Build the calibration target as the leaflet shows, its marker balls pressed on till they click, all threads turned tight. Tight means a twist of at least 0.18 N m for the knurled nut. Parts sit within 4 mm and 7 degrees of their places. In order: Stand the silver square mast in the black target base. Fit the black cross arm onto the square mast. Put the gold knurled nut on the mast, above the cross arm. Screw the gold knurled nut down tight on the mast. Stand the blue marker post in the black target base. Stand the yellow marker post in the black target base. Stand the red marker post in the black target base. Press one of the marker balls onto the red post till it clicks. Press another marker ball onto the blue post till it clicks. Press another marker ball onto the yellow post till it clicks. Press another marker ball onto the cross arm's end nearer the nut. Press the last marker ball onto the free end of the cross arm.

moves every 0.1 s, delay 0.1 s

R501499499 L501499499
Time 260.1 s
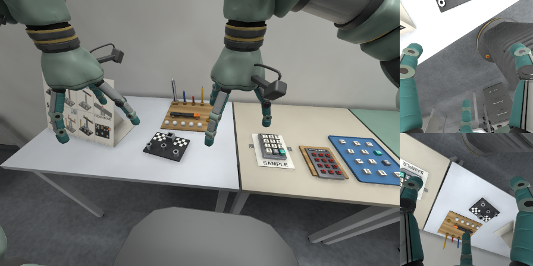C544 R519552318500600500401500512142t500418647i571541647m429541647e585513305 L444554321500600500599500488142t500582647i571459647m429459647e383519296 E507544

R501497498 L501496499
R501491498e500493500 L501491499e501492501
R501482498e500484500 L501482498e501484501
R501473499e500475500 L501473498e501475501
R501466498e499469499 L501465498e502469501
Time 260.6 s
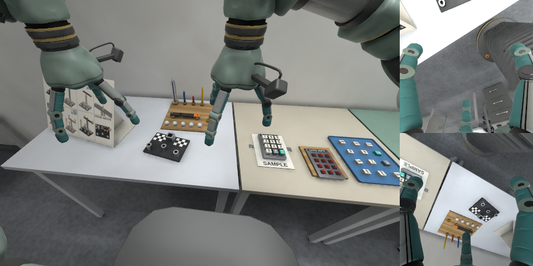C544 R519552318500600500401500512142t500418647i571541647m429541647e585513305 L444553321500600500599500488142t500582647i571459647m429459647e384519296 E507544

R501466498e499469499 L501465498e502469501
R501468499e499471500 L501468499e502470501
R501471499e500473501 L501471499e501472502
R501469499e500471501 L501470499e501471502
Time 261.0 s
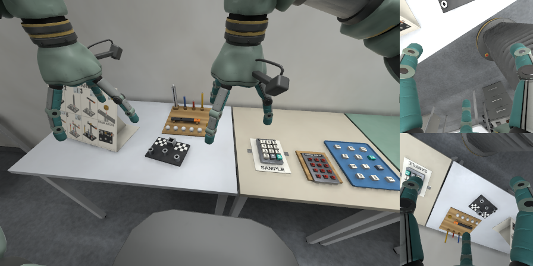C544 R519550318500600500401500512142t500418647i571541647m429541647e585512305 L444552321500600500599500488142t500582647i571459647m429459647e384518296 E507544

R501469499e500470501 L501468499e501470502
R501468499e500470501 L501468498e501469501
R501471498e500472501 L501470498e501471502
R501476498e501476503 L501476498e500475502
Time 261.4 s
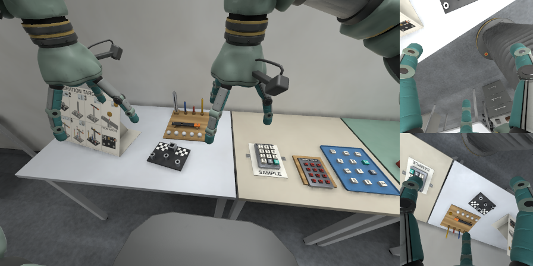C544 R519550318500600500401500512142t500418647i571541647m429541647e585512304 L444552321500600500599500488142t500582647i571459647m429459647e384518295 E507544

L501484499
R501492499 L501492499
hold
hold
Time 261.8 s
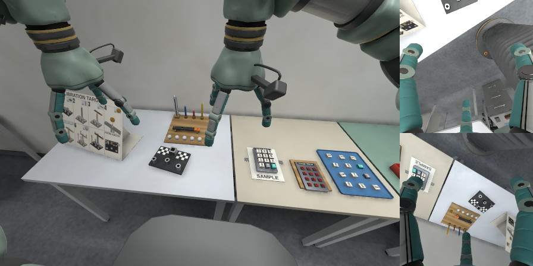C544 R519552318500600500401500512142t500418647i571541647m429541647e585513305 L444554321500600500599500488142t500582647i571459647m429459647e383520296 E507544

hold
hold
B500500502
B502500507
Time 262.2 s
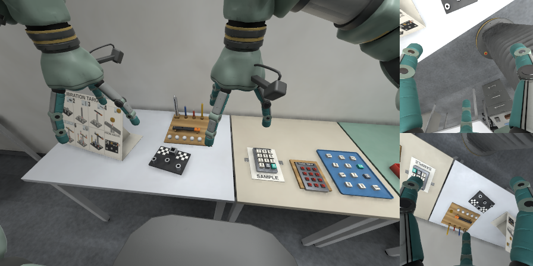C544 R519552318500600500401500512142t500418647i571541647m429541647e585513305 L444554321500600500599500488142t500582647i571459647m429459647e383520296 E507544

B504500516
B506500526
B508499535
B511499543
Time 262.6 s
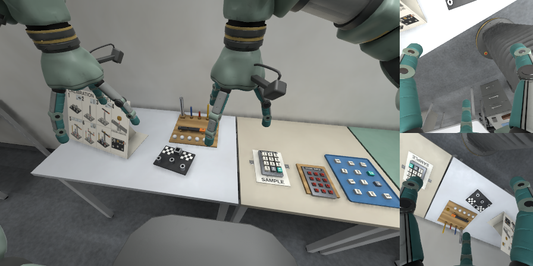C544 R519552318500600500401500512142t500418647i571541647m429541647e585513304 L444554321500600500599500488142t500582647i571459647m429459647e384520297 E507544

B513500551
B514500558
B516500564
B517500570
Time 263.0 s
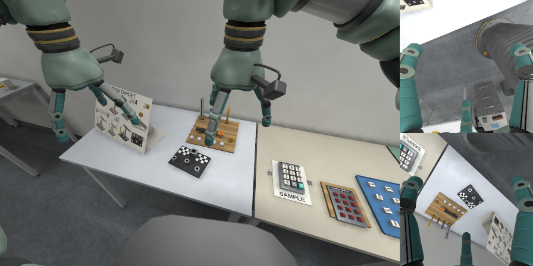C544 R519552318500600500401500512142t500418647i571541647m429541647e586513302 L444554321500600500599500488142t500582647i571459647m429459647e385520298 E507544

B518500575
B519500579
B520500582
B521500584
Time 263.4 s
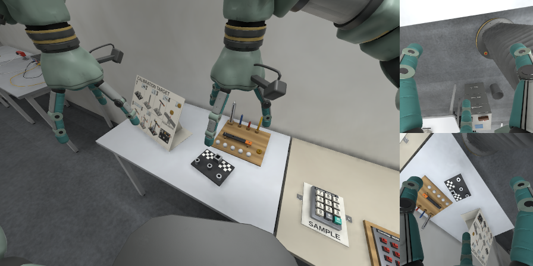C544 R519552318500600500401500512142t500418647i571541647m429541647e587513301 L444554321500600500599500488142t500582647i571459647m429459647e385520298 E507544

B521500584
B520500584
B520501582
B520500580
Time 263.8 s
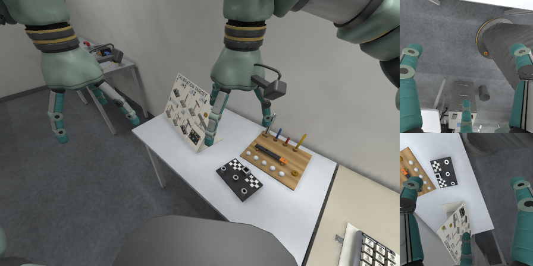C544 R519552318500600500401500512142t500418647i571541647m429541647e587513301 L444554321500600500599500488142t500582647i571459647m429459647e385519298 E507544

B519500577
B517500573
B516500567
B515500561
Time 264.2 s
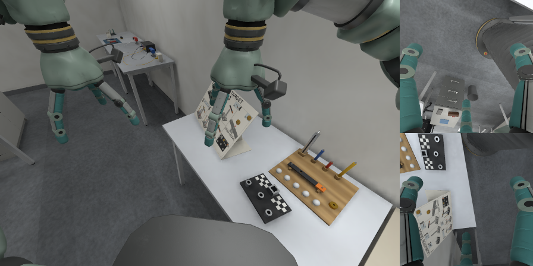C544 R519552317500600500401500512142t500418647i571541647m429541647e586513302 L444554321500600500599500488142t500582647i571459647m429459647e385519297 E507544

B514500555
B512500547
B509499538
B507500530
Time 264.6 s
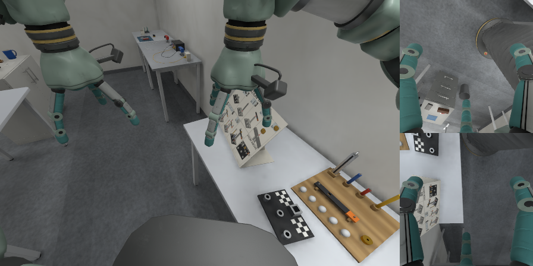C544 R519552317500600500401500512142t500418647i571541647m429541647e586513303 L444554321500600500599500488142t500582647i571459647m429459647e384519296 E507544

B505500521
B503500512
hold
hold
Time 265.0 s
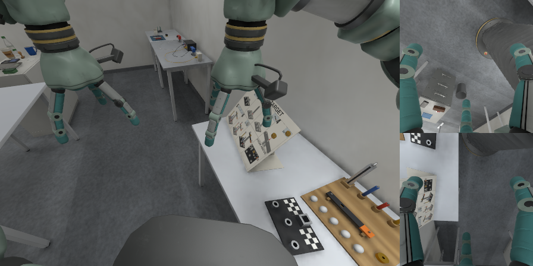C544 R519552317500600500401500512142t500418647i571541647m429541647e585513305 L444554321500600500599500488142t500582647i571459647m429459647e384519296 E507544

hold
E494500
E475502
E444504
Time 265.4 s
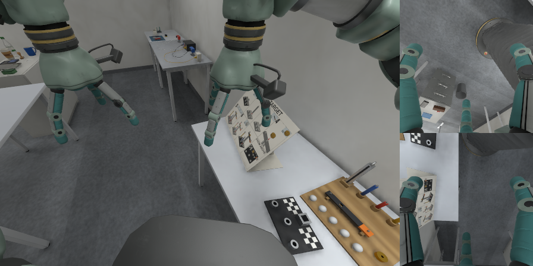C544 R518552318500600500401500511142t500418647i571541647m429541647e584513306 L443554320500600500599500489142t500582647i571459647m429459647e383519294 E506544

E410506
E380508
E360509
E351510
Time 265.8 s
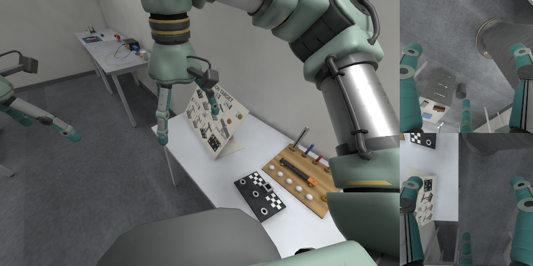C546 R484552318500600500404500473142t500418647i571541647m429541647e550512331 L413553293500600500596500526142t500582647i571459647m429459647e367519246 E484545

E356509
E373508
E401507
E437504
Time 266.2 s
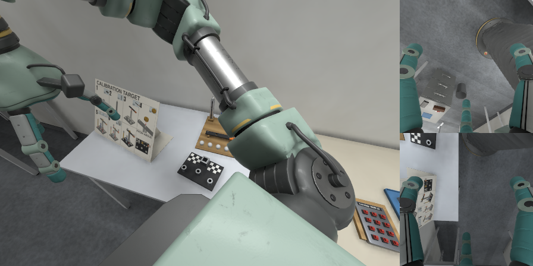C548 R438551294500600500435500424142t500418647i571541647m429541647e485512342 L394552233500600500565500576142t500582647i571459647m429459647e381518169 E450548

hold
hold
hold
hold
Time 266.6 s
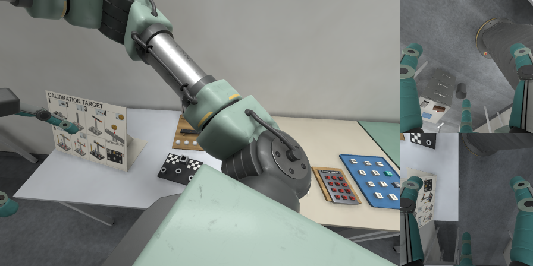C548 R429551283500600500448500415142t500418647i571541647m429541647e468512338 L395552216500600500552500585142t500582647i571459647m429459647e393518151 E441548

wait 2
R504502508500498500500t500502500i498499500m502499500
R507505516500497500500t500511500i491495500m509495500
R512509529500495500500t500512500i490494500m510494500
R515513540500495500500t500510500i491495500m509495500
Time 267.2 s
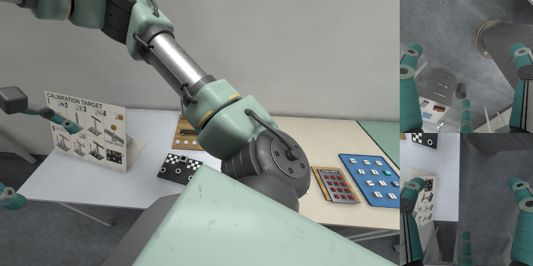C548 R430552285500600500450500414134t500425647i565538647m435538647e469512339 L395552216500600500552500585142t500582647i571459647m429459647e393518151 E441548

R519517551500494500500t500507499i491495499m509495499
R521520559500494500500t500506500i491495500m509495500
R523522563500494500500t500505500i491495500m509495500
R524523565500494500500t500506500i490494500m510494500
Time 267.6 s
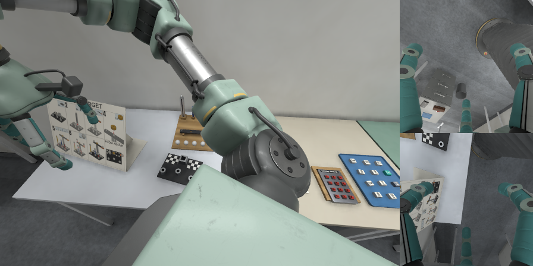C548 R435557301500600500455500411110t500435647i554531647m446531647e478516349 L395552216500600500552500585142t500582647i571459647m429459647e393518151 E441548

R524523566500495500500t500507500i490494500m510494500
R524523566500495500500t500508500i490494500m510494500
R524523566500495500500t500508500i490494500m510494500
R524523566500494500500t500508500i490494500m510494500
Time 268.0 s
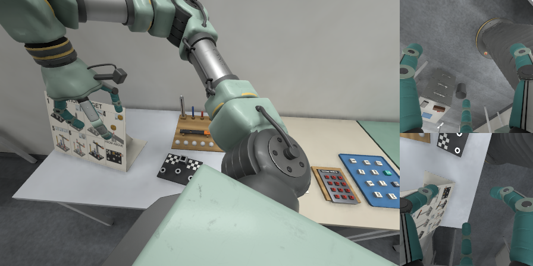C548 R441564321500600500461500408087t500443647i543525647m457525647e495522360 L395552216500600500552500585142t500582647i571459647m429459647e393518150 E441548

R524523566501494500500t500508500i496498500m504498500
R524523566501494500500t500508500i495497500m505497500
R523523566501494500500t500511500
R523523566500495500500t500504500i493496499m507496499
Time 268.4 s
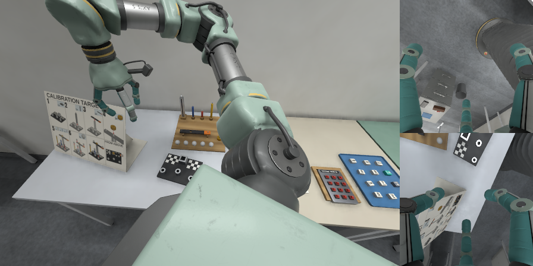C548 R448572341500600500467500406070t500453647i535520647m465520647e511527366 L394552216500600500552500585142t500582647i571459647m429459647e392518150 E441548

R523523566501495500500t500517496i477487492m523487492
R524523565501495500500t500502500i498499500m502499500
R524523565501494500500t500502500i506503501m494503501
R524523565500494501500
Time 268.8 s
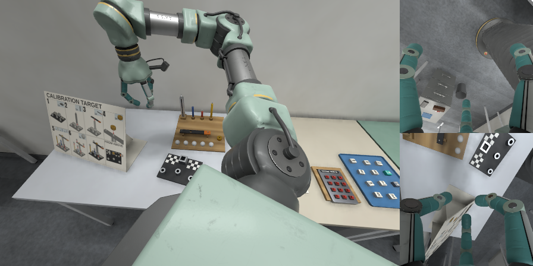C548 R455579362500600500472500404044t500464646i524514644m476514644e523532369 L394552216500600500552500585142t500582647i571459647m429459647e392518150 E441548

R523523566500494501500
R523523566501494500500
R523523565501494500500
R523523565501494500500
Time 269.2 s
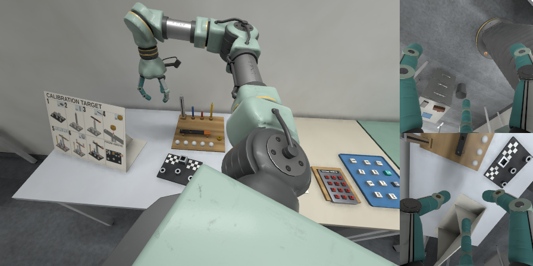C548 R461587382500600499478499402060t500462646i533519646m467519646e530536369 L394552216500600500552500585142t500582647i571459647m429459647e392518150 E441548

R523523565501494500500
R524523565501495500500
R524524565501495500500
R523524563501495500500
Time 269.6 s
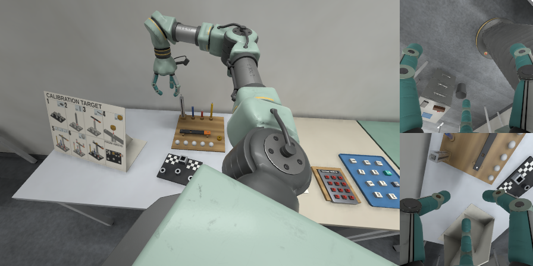C548 R468594403500600499484499401060t500462646i533519646m467519646e531539370 L394552216500600500552500585142t500582647i571459647m429459647e392518150 E441548

R520523556501494500500
R517522547501494500500
R512519533501494500500
R509516521501494500500
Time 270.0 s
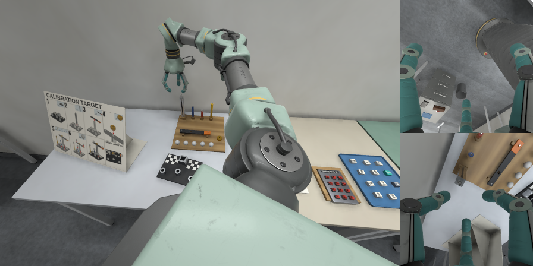C548 R474602420500600499490499400060t500462646i533519646m467519646e525542370 L394552216500600500552500585142t500582647i571459647m429459647e392518150 E441548

R505510510
R503505504
hold
hold
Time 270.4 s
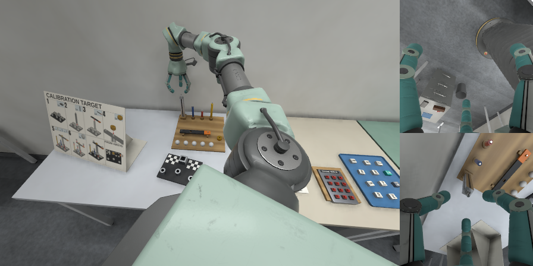C548 R476606425500600499495499400060t500462646i533519646m467519646e521544370 L395552216500600500552500585142t500582647i571459647m429459647e392518150 E441548

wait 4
R500497497
R500496496
hold
hold
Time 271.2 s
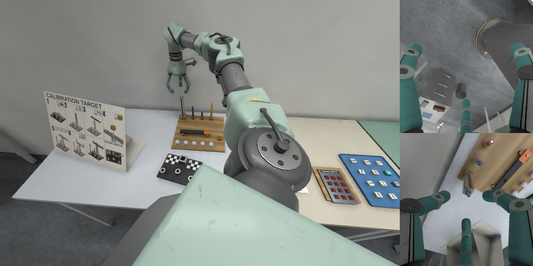C548 R476606424500600500495500400060t500462646i533519646m467519646e521544370 L394552216500600500552500585142t500582647i571459647m429459647e392518150 E441548

hold
hold
R502505499t500504500i496498500m504498500
R503513499500501500500
R504524499500502500500t500504500i496498500m504498500
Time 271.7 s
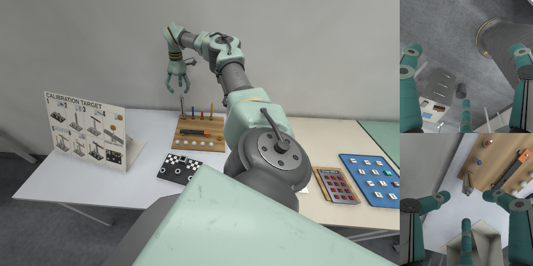C548 R476606424500600500495500400059t500463646i533519646m467519646e521544370 L394552216500600500552500585142t500582647i571459647m429459647e392518150 E441548

R505532499500503500500t500504500i496498500m504498500
R505536499t500504500i496498500m504498500
R504534499t500504500i496498500m504498500
R502527498t500504500i496498500m504498500
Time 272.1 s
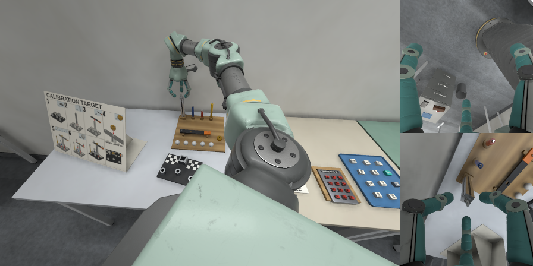C548 R477615424500600499492499400048t500468646i528516646m472516646e522549370 L394552216500600500552500585142t500582647i571459647m429459647e392518150 E441548

R501518498t500504500i496498500m504498500
R500510498t500504500i496498500m504498500
R500504498t500504500i496498500m504498500
Rt500504500i496498500m504498500
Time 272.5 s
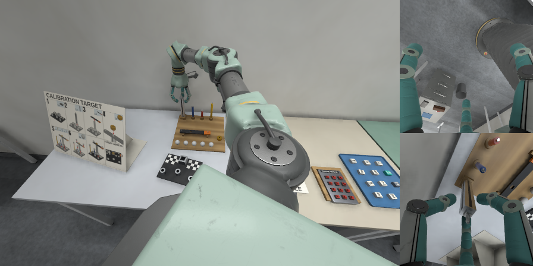C548 R477622424500600499492499400038t500473646i523514646m477514646e521553370 L394552216500600500552500585142t500582647i571459647m429459647e392518150 E441548

Rt500504500i496498500m504498500
Rt500504500i496498500m504498500
Rt500504500i496498500m504498500
Rt500504500i496498500m504498500
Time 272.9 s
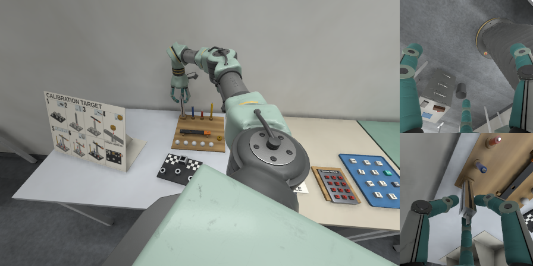C548 R477623424500600499492499400028t500478646i519511646m481511646e521553370 L394552216500600500552500585142t500582647i571459647m429459647e392518150 E441548

Rt500504500i496498500m504497500
Rt500504500i501500500m499500500
R501497498t500504501i501500500m499500500
R501494498t500504501
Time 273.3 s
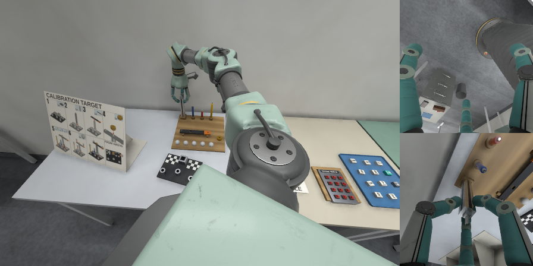C548 R477623424500600499492499400021t500483646i517510647m483509647e521553370 L394552216500600500552500585142t500582647i571459647m429459647e392518150 E441548

R501489498t500504500
R501482498t500506500
R501475497t500506500
R501473487501501500500t500505500
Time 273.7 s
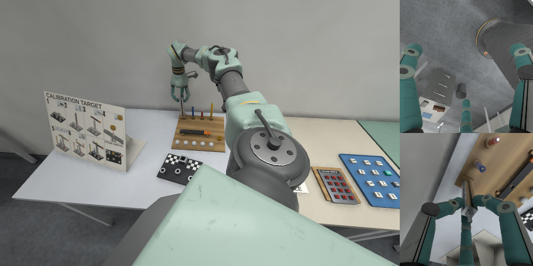C548 R477621424500600499492499400019t500488647i518510647m482510647e522552370 L394552216500600500552500585142t500582647i571459647m429459647e392518150 E441548

R502476475501503500500t500506500
R503481458500504500500t500505497i493496497m507497497
R505485444500505500500t500503500i497498500m503498500
R506488435500505500500t500501499i496498500m504498500
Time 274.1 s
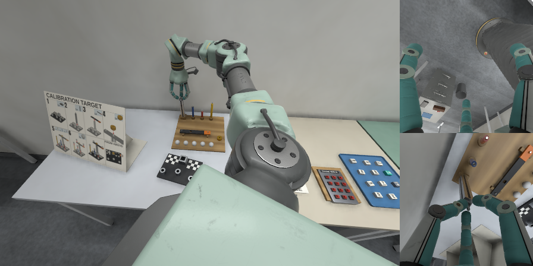C548 R477614419500600500490500401013t500494647i517509646m483509646e529548370 L395552216500600500552500585142t500582647i571459647m429459647e392518150 E441548

R506490430500505500500t500499501i498499501m502499501
R506492429499505500500t500498500i496498500m504498500
R505492429499504500500i496498500m504498500
R505493429499504500500i496498500m504498500
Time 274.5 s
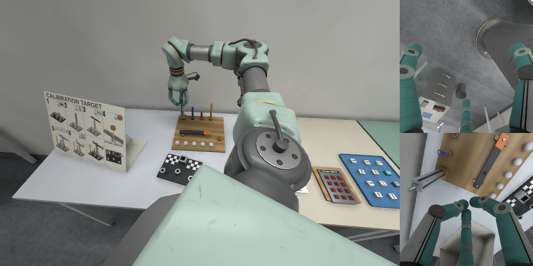C548 R479611399500600501484501401007t500495646i513507646m487507646e543547369 L394552216500600500552500585142t500582647i571459647m429459647e392518150 E441548

R505493429500504500500i496498500m504498500
R506493428499505500500i496498500m504498500
R506493429499505500500i495497500m504497500e509498497
R506494429499505500500i495497500m505497500e504498499
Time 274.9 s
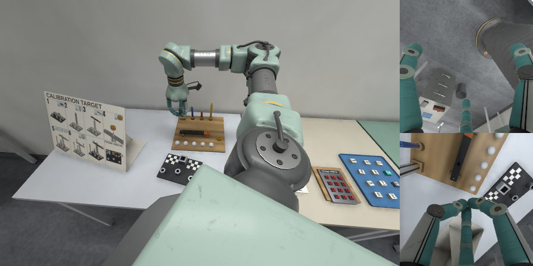C548 R480609378500600501480501402002t500493647i509505647m491505647e550548367 L394552216500600500552500585142t500582647i571459647m429459647e392518150 E441548

R506496430499505500500t500503499i496498498m504498498e499497500
R505499436499505500500t500505498i495497496m506497496
R505501446500505500500t500506498i494497496
R504504460500505500500
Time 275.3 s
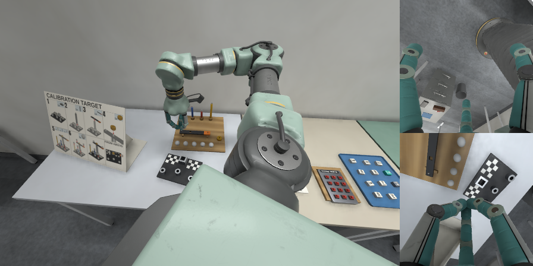C548 R481609357500600500475500403000t500493647i507504647m493504647e551548367 L394552216500600500552500585142t500582647i571459647m429459647e392518150 E441548

R503506472499504500500i495497497m505497497
R502506484499503500500
hold
hold
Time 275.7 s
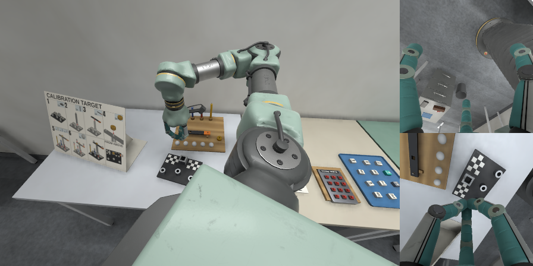C548 R482610346500600500470500405000t500494647i507505647m493505647e549548368 L394552216500600500552500585142t500582647i571459647m429459647e392518150 E441548

hold
hold
Rt500504498i495497497
Rm505497497
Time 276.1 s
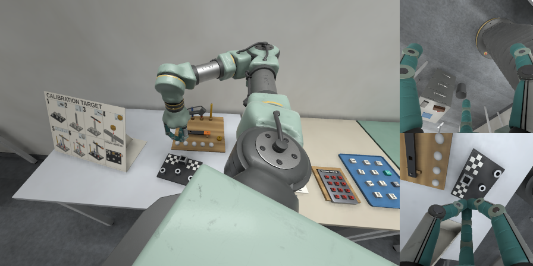C548 R482611346500600500469500405000t500494647i507505647m493505647e549548368 L394552216500600500552500585142t500582647i571459647m429459647e392518150 E441548

R501499500
hold
Rt500503498
R501499500
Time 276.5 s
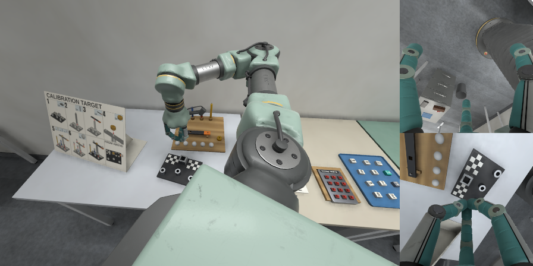C548 R482611346500600500469500405000t500494647i507505647m493505647e549548368 L394552216500600500552500585142t500582647i571459647m429459647e392518150 E441548

hold
hold
hold
hold
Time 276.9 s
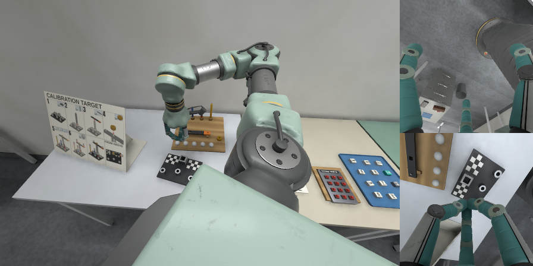C548 R482611346500600500469500405000t500494647i507505647m493505647e549548368 L394552216500600500552500585142t500582647i571459647m429459647e392518150 E441548

hold
Rm504498497
Ri496498497
hold
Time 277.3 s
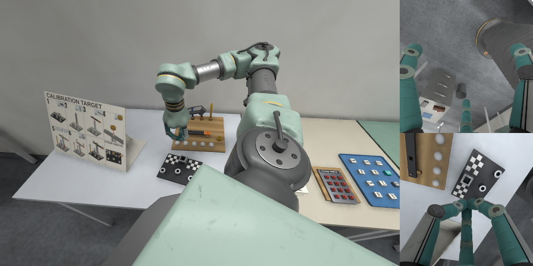C548 R482611346500600500469500405000t500494647i507505647m493505647e549548368 L394552216500600500552500585142t500582647i571459647m429459647e392518150 E441548

hold
Rm504497498
hold
hold
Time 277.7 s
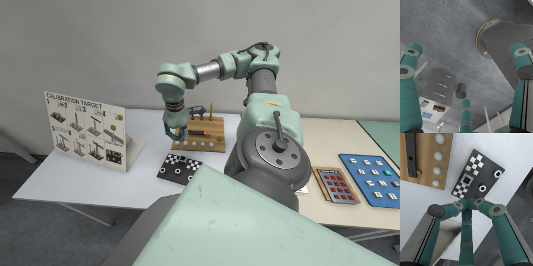C548 R482611346500600500469500405000t500494646i507505646m493505646e549548368 L394552216500600500552500585142t500582647i571459647m429459647e392518150 E441548

Ri496497498
hold
R501498505500499500500t500497499i500500499m500500499
R500497513500498500500t500483501i513507501m487507501
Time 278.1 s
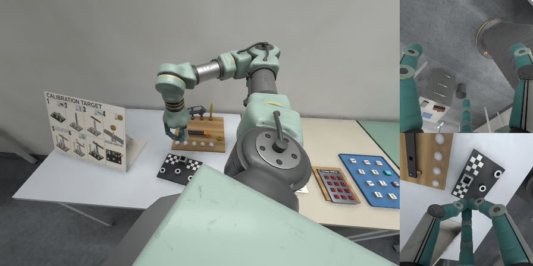C548 R482611346500600500469500405000t500494646i507505646m493505646e549548368 L394552216500600500552500585142t500582647i571459647m429459647e392518150 E441548

R499496526500496500500t500472501i524514501m476514501
R498495538500495500500t500471500i525514500m475514500
R497495550500495500500i517510500
R495494560500495500500
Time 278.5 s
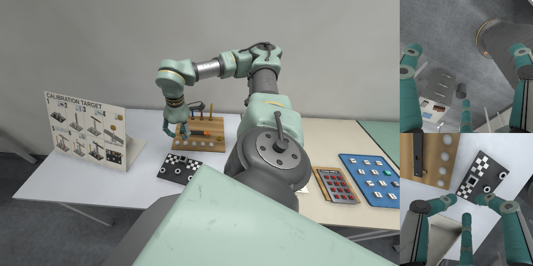C548 R482610352500600499473499404044t500469647i525515647m475515647e551548367 L394552216500600500552500585142t500582647i571459647m429459647e392518150 E441548

R495493566501495501500m497502500
R494493570501495501500t500500501i501500499m499500500
R495493571501495501500t500501500
R495493571501495500500i500499500
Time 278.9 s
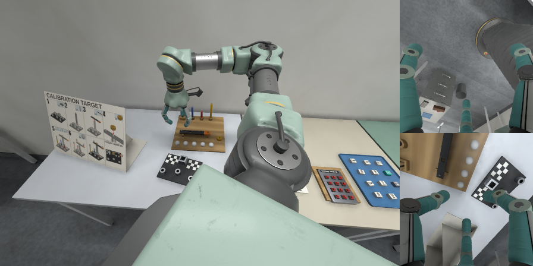C548 R480609372500600499478499403062t500461646i533520647m467520646e551548367 L394552216500600500552500585142t500582647i571459647m429459647e392518150 E441548

R495493571501494500500
R495493570501494500500e468491506
R495493571501495500500
R495493571501495500500
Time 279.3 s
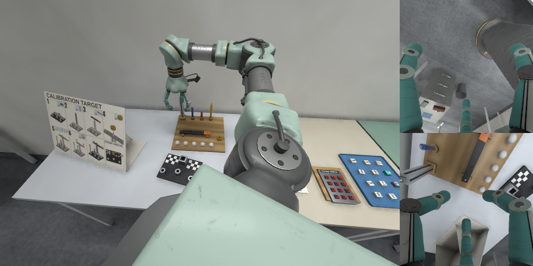C548 R478607394500600499483499401061t500462646i533519647m466519646e544547369 L394552216500600500552500585142t500582647i571459647m429459647e392518150 E441548

R495496565501495500500
R496499557501495500500
R497503543502495500500
R498506530502495500500
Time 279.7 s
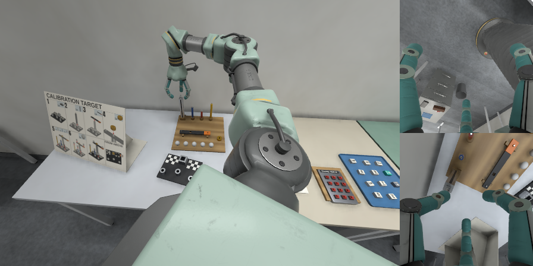C548 R477606415500600498489498401061t500462646i533519647m466519646e531544370 L394552216500600500552500585142t500582647i571459647m429459647e392518150 E441548

R499505517
R500503508501497500500
hold
hold
